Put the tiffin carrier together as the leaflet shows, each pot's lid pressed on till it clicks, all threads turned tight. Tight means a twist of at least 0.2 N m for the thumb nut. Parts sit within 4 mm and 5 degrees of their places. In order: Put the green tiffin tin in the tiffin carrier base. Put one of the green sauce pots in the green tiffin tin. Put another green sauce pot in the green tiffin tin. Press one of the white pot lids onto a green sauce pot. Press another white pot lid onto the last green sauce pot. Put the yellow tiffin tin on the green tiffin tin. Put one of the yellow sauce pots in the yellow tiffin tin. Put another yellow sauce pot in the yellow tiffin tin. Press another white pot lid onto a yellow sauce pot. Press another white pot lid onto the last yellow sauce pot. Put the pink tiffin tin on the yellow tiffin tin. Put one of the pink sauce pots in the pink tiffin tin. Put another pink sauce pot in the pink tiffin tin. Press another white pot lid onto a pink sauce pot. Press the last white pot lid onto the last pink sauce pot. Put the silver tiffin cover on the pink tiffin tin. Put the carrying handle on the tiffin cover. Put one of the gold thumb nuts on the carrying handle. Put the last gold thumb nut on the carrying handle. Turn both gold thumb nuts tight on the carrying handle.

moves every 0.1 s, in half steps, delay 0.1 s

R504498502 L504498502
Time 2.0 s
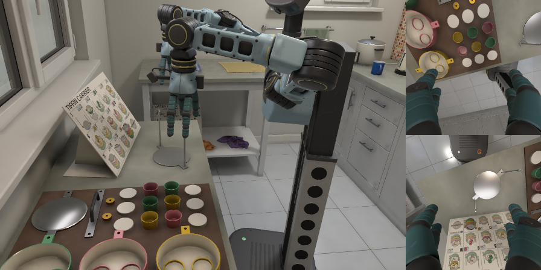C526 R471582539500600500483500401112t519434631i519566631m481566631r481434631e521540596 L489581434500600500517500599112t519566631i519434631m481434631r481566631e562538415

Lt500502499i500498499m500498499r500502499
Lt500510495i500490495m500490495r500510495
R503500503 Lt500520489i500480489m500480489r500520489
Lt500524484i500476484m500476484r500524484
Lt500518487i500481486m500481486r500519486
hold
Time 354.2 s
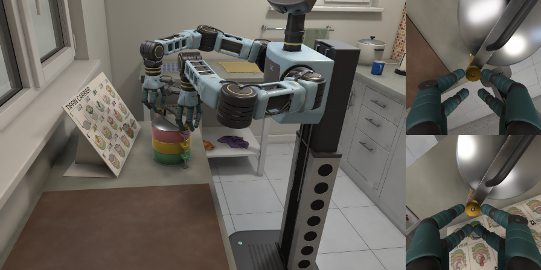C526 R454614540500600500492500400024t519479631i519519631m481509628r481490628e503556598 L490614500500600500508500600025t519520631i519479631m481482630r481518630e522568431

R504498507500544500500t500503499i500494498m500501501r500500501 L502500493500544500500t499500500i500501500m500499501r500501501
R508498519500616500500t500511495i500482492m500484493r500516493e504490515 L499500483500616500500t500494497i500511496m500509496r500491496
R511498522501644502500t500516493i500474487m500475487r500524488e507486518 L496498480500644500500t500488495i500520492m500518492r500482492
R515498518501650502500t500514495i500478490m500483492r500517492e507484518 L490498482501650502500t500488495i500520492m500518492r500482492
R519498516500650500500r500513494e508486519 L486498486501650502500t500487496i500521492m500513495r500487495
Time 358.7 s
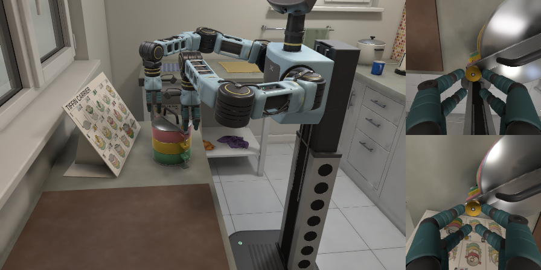C526 R454614538500600500517500401024t518480630i519520631m481511628r481489628e503557597 L490614501500600500484500599027t518521631i519478631m481480631r481520631e521568432

Rt500502500
hold
R502498506498528501500t500503500i500495499m500501502r500499502 L502500496500526500500t500496500i500505500m500504500r500496500
R503500513498576501500t500511496i500482493m500488496r500511496 L503500487500574500500
R505500519500618500500t500519492i500471486m500477489r500523489e503492513 L500500482500618500500t500496500
R510500521500642500500i500471486m500478488r500522488e504486515 L497498481501642502500t500496499i500508498m500506498r500494498
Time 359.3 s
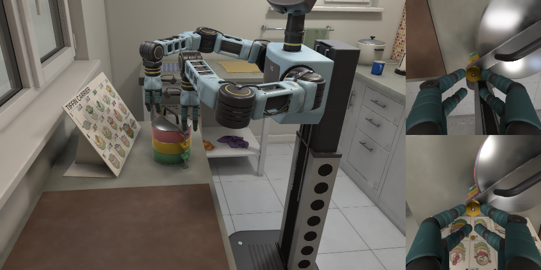C526 R454614540500600500482500402019t518482630i519518630m481505627r481494626e504557599 L490614500500600500518500598023t518519631i519481631m481483631r481517631e522569431

R514498520500648500500i500473487m500484491r500516491e506484516 L493498482501648502500t500487495i500521491m500518492r500482492
R517498517500650500500t501515494i500476489m500487493r500513493e507484518 L489498483500650500500t500481491i500530484m500527486r500473486
R522498513500650500500t501514495i500478491m500488494r500511495e506484513 L484498487500650500500t500484493i500527487m500518491r500482491
R523498509500652500500t500513496i500479492m500490496r500510496e507482512 L482498491498652501500t500485494i500525488m500511495r500489495
R524498503500652500500t500512496i500480492m500491496r500509496e506484508 L481498495500652500500t500486495i500523490m500509496r500491496
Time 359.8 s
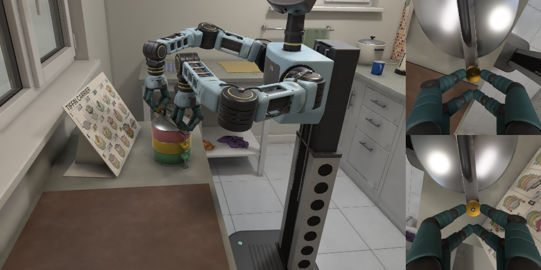C526 R457614544500600500404500472019t519482630i519517630m481506627r481494627e505553603 L487614496500600500596500528019t518517630i519482631m481494626r481506626e523570429

R524498498500652500500i500482493e505484503 L480498501500652500500t500487496i500522491m500508497r500492497
R516498497500598500500t500506498i500490497m500496498r500504498 L488498502500598500500t500493498i500511496m500504498r500496498
R503498500500502500500t501500500i500500499m500500499r500500499 L503498500501502502500t500499500i500500499m500500499r500500499
R490498501500414500500t500498500i500502500m500502500r500498500 L516498497501414502500t500502500i500498500m500498500r500502500
R482500500500366500500t500497500i500503500m500503500r500497500e492522491 L523498499500366500500t500503500i500498500m500498500r500502500
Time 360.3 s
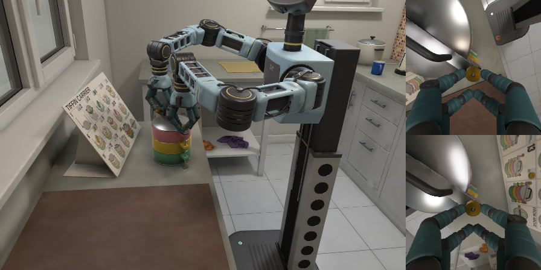C526 R459614544500600500401500516023t519480630i519520631m481507627r481493627e506552604 L486614496500600500599500484023t518519631i519480631m481493627r481507627e523570430

R479500497500352500500m500502500e491518484 L524500503500352500500
R481500493500350500500i500500499e492516478 L523500509500350500500
R485498489500350500500t500501500i500499500m500507502r500493502e491518476 L520498514500350500500t500498500e497490503
R487498485500350500500i500500501m500509502r500491502e492518475 L517498517500350500500t500499500m500492502r500508502
R492498481500350500500m500508502r500492502e493518477 L514498520500348500500
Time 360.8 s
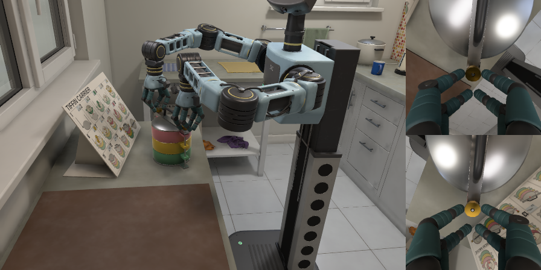C526 R454614542500600500441500419025t518479630i519520631m481514629r481486629e504555600 L490614498500600500559500581025t518520631i519479631m481490627r481510627e523569430

R496500480500348500500i500501500m500505501e494512474 L508500522500348500500t500501500m500493502r500507502
R500500487501402502500t500501500i500496499m500500501r500500501e497512487 L504500515500402500500t500497499i500506498m500500501r500500501
R503500500501498502500t500509497i500483494m500486496r500513496e500502497 L503500500500498500500t500488496i500520493m500515495r500485495
R506498513500586500500t500519492i500470486m500472487r500527487e502496509 L500498487500586500500t500479491i500532484m500528486r500472486
R510498521500634500500t500525488i500464478m500467479r500533480e506488516 L497498481500634500500t500477489i500535481m500529483r500471483
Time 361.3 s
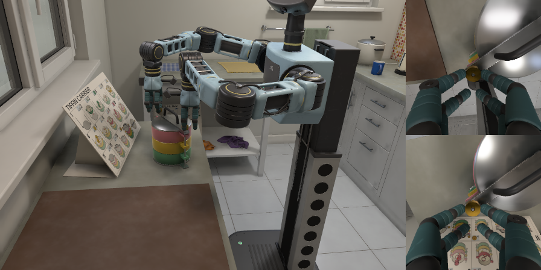C526 R454614540500600500472500404019t518481629i519517630m481505626r481494626e504556598 L490614499500600500528500596019t518518630i519483630m481495626r481505626e522568431

R512498521498648501500t500522490i500467481m500479486r500522487e505486519 L493498482500648500500t500480491i500530484m500519489r500481489
R515498518498650501500t500521491i500468482m500481488r500520488e505486519 L489498483500650500500t500481492i500528486m500517491r500483491
R519498516500652500500t500520492i500470484m500482490r500518490e507486518 L484498487500650500500t500483494i500526488m500514493r500486493
R522498513500652500500t500519493i500472486m500484491r500516491e506486513 L482498491500652500500t500484494i500524489m500513493r500487493
R524498506500652500500t500518494i500473487m500485492r500515492e508482509 L482498497500652500500t500486495i500523490m500511494r500489494
